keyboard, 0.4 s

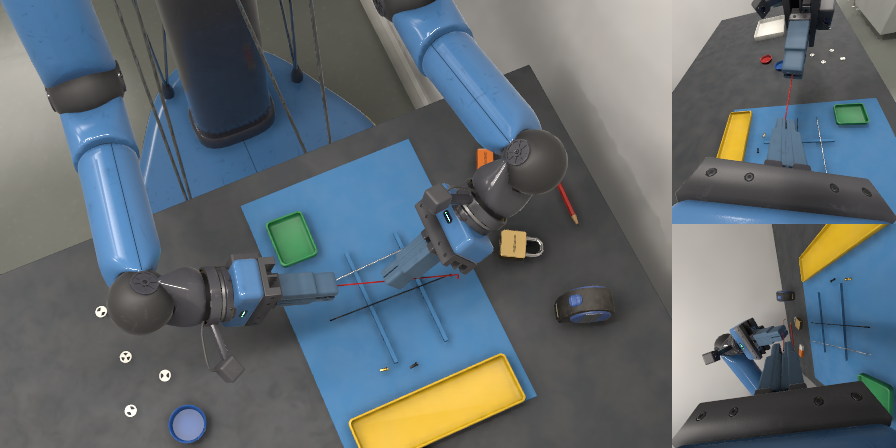R -11 1136 312, 92 34 17, -32 94 -15, 5. L 79 1158 333, -68 59 -44, -29 33 90, 1. Base. Camera 2153, 0 95 33, 100 0 0

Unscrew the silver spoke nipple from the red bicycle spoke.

R> f1 z15 L> x1
